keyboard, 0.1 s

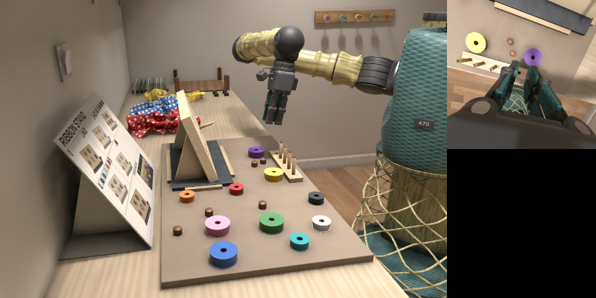R 147 324 1063, -18 98 -2, -16 0 99, 22. Base. Camera 1262, -1 37 93, 100 2 0

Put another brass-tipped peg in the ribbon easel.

> d4 f6 s11 l2
